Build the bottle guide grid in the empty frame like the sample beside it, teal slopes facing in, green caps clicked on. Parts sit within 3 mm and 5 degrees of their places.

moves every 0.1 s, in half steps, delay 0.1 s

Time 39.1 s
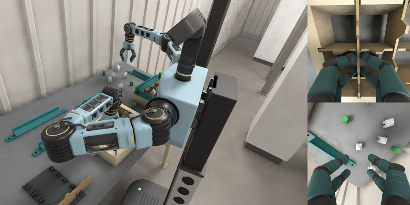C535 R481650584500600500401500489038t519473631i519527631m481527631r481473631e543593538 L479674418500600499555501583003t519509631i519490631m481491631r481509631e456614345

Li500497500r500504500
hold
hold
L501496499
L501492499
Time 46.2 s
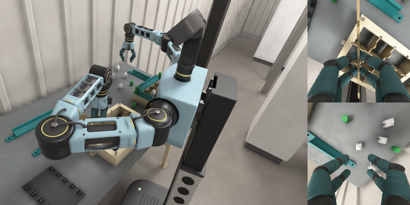C535 R481650584500600500401500489038t519473631i519527631m481527631r481473631e543594538 L470649416500600499504501600000t519507630i519492631m481493631r481507630e457603339

L584506605501550499500
L590514597501550499500
L593520591503550500500
L586530575503544500500
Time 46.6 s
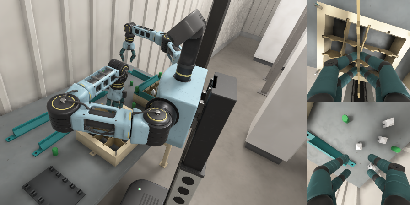C535 R481650584500600500401500489038t519473631i519527631m481527631r481473631e543594538 L484650435500600498533502594000t519507630i519492631m481493631r481507630e453603363

L576536561503536500500
L551540537503524500500
L530536521503514500500
L512524508
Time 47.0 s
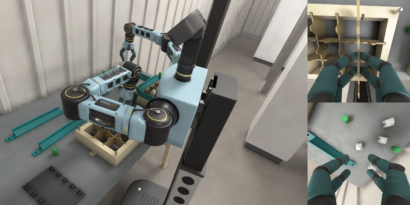C535 R481650584500600500401500489038t519473631i519527631m481527631r481473631e543594538 L496657445499600498552502585000t519507630i519492631m481493631r481507630e456605380

L506512500
hold
hold
hold
hold
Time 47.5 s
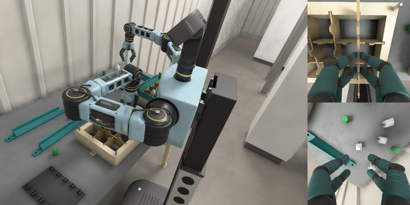C535 R481650584500600500401500489038t519473631i519527631m481527631r481473631e543594538 L497659446500600499553501585000t519507630i519492631m481493631r481507630e457606382

hold
L502498496
L500498494
hold
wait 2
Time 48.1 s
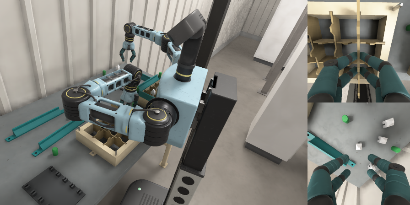C535 R481650584500600500401500489038t519473631i519527631m481527631r481473631e543594538 L497659446500600499553501585000t519507630i519492631m481493631r481507630e457606381

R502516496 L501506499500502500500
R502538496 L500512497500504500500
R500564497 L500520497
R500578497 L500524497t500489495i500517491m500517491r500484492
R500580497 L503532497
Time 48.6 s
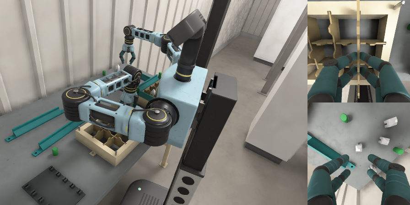C535 R480656584500600500401500489038t519473631i519527631m481527631r481473631e542596538 L496661446500600499554501584000t519507630i519492631m481493631r481507630e457607381

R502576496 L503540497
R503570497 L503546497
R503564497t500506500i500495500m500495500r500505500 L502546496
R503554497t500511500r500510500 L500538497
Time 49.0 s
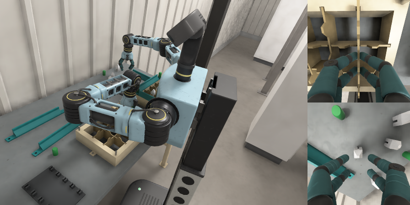C535 R480670584500600500401500489038t519473631i519527631m481527631r481473631e541601538 L497668446500600499555501584000t519507631i519492631m481493631r481507630e457610381

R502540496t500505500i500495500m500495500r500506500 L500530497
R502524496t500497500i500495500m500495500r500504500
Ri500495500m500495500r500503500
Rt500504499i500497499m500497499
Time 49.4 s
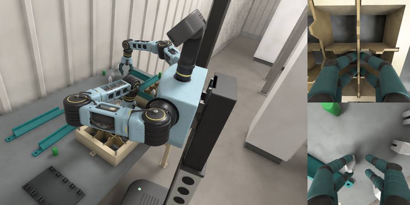C535 R480678584500600500401500489026t519479631i519521631m481521631r481480631e539605537 L496674446500600499555501584000t519507631i519492631m481493631r481507630e457613381

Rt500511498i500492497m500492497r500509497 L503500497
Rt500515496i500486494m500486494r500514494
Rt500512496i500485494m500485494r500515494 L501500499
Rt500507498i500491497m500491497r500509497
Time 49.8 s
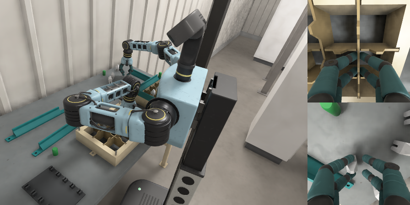C535 R480679584500600500401500489010t519486629i519512629m481513629r481488628e539605537 L497674446499600499555501584000t519507631i519492631m481493631r481507630e457613381

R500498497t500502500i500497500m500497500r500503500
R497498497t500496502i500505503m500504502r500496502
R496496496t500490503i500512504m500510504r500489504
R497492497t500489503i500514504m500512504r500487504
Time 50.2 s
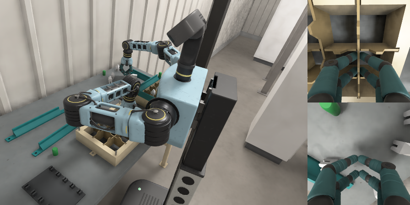C535 R480679584500600500401500489000t519491628i519506627m481508627r481493627e539605537 L497674446500600499555501584000t519507630i519492631m481493631r481507630e457613381

R499488496
R500484497
R502486496e494490500
R503490497
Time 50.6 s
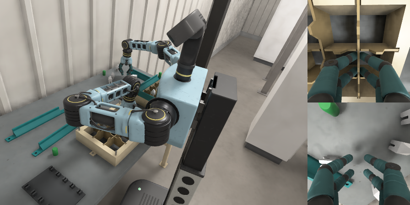C535 R479677583500600500401500489023t519480631i519519631m481519631r481481631e539605537 L496674446500600499555501584000t519507630i519492631m481493631r481507630e457613381

hold
hold
hold
R502486496t500496500i500504500m500505500r500495500 Lt500495498i500509496m500509496r500492496
R502472496500498500500 Lt500501500i500501500m500501500r500501500
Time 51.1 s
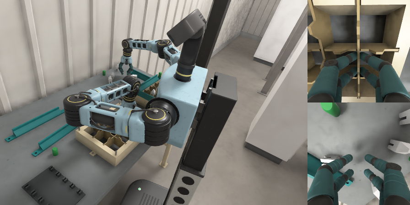C535 R479676584500600500401500489024t519480631i519520631m481519631r481481631e539603537 L496674446500600499555501584000t519507630i519492631m481493631r481507630e457613381

R503452497500492500500 L500498497t500502500i500498500m500498500r500502500
R507440499500482500500 L500494497t500504500i500496500m500496500r500504500
R513444499500462500500 L501488499t500505500i500494500m500494500r500505500
R517458501500442500500 L503478497t500505500
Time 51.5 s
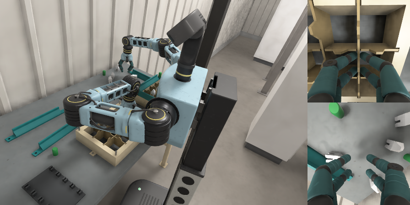C535 R480670584500600500401500485031t519476631i519524631m481524631r481476631e540601538 L496673446500600499555501584004t519510631i519490631m481490631r481510631e457612381

R521474502500428500500 L503464497i500497500
R521486502500422500500 L500450497t500506500i500495500m500494500r500506500
R521490502501422499500 L500434497t500513500i500487500m500487500r500513500
R521494502501422499500e510494502 L500422497
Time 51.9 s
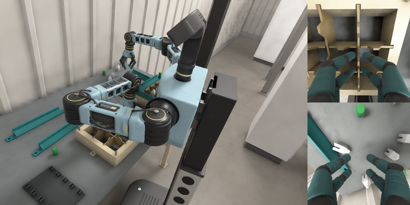C535 R483664584499600500414499448032t519476631i519524631m481524631r481476631e544599539 L497668446500600499555501584015t519515631i519485631m481485631r481515631e457610381

R521496502500422500500 L503420497
R521498502500422500500 L503428497
R521498502500422500500 L503448497i500499500
R521498502501424499500 L500464497501500499500
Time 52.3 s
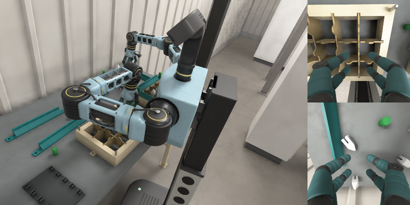C535 R486664585499600500448500415032t519476631i519524631m481524631r481476631e547599539 L497655446500600499555501584038t519527631i519473631m481474631r481526631e457604381

R520498501500432500500 L500482497
R517498501500440500500 L500492497
R514498501500454500500
R510498499500468500500
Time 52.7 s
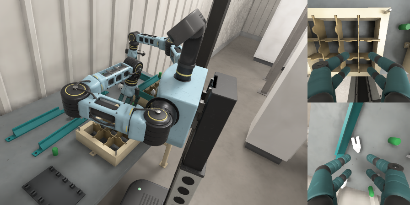C535 R489664586500600500488500401032t519476631i519524631m481524631r481476631e550599540 L497650446500600500555500584038t519527631i519473631m481473631r481527631e457602381

R506498497500482500500
hold
hold
hold
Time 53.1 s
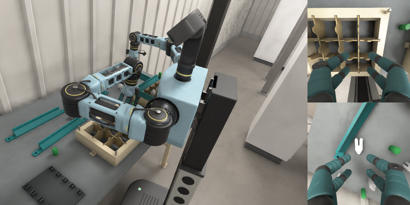C535 R490664587500600500503500400032t519476631i519524631m481524631r481476631e551600540 L497650446500600500555500584038t519527631i519473631m481473631r481527631e457602381

R503516497501500499500
R503536497
R502546496
R502544496
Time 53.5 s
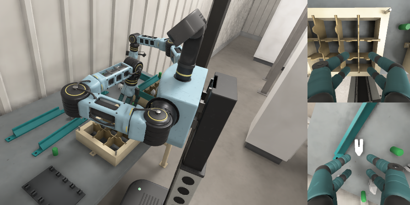C535 R490668587500600500503500400032t519476631i519524631m481524631r481476631e551600540 L497650446500600500555500584038t519527631i519473631m481473631r481527631e457602381

R502534496
R503526497
R503534497
R501546499e479512498
